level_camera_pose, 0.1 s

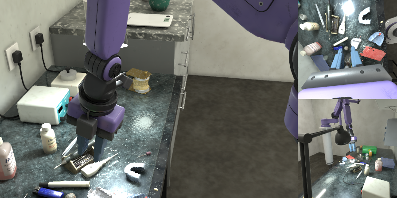R -119 454 556, -20 97 14, 92 23 -32, 25. Camera 583, 0 51 86, 100 0 0
R470613389480597514592523468025

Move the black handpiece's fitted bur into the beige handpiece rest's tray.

R461618392478596517582528449025
